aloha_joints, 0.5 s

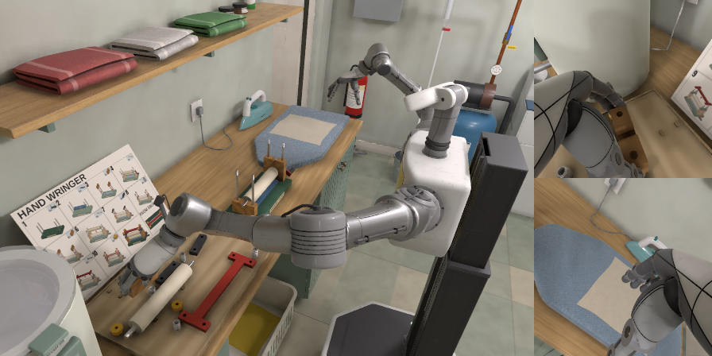R joints -15 83 55 127 91 -94 29, 411 -533 1106, 0 0 -100, 100 0 0, 104, tips 9 -10 133, 25 112 135, 7 113 135, -11 113 131. L joints 103 86 -118 102 63 -60 135, 700 550 983, 39 -16 -91, -22 -97 8, 81, tips 11 -2 134, 25 -99 135, 7 -99 135, -11 -44 62. Torso joints 624. Base. Camera 164 1111 1747, 28 -79 -54, -93 -35 3
[1.798, 1.493, -2.061, 1.781, 1.096, -1.051, 2.350, 0.78, 0.011, -0.002, 0.134, 0.025, -0.099, 0.135, 0.007, -0.099, 0.135, -0.011, -0.044, 0.062, -0.260, 1.446, 0.963, 2.223, 1.594, -1.643, 0.500, 1.00, 0.009, -0.010, 0.133, 0.025, 0.112, 0.135, 0.007, 0.113, 0.135, -0.011, 0.113, 0.131, 0.624, 0.000, 0.000, 0.000]

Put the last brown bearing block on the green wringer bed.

[1.950, 1.556, -2.023, 1.991, 1.157, -1.019, 2.113, 0.63, 0.011, -0.026, 0.133, 0.025, -0.088, 0.136, 0.007, -0.087, 0.134, -0.011, -0.047, 0.060, -0.259, 1.448, 0.962, 2.221, 1.595, -1.642, 0.500, 1.00, 0.009, -0.010, 0.133, 0.025, 0.112, 0.135, 0.007, 0.113, 0.135, -0.011, 0.113, 0.131, 0.623, 0.000, 0.000, 0.000]
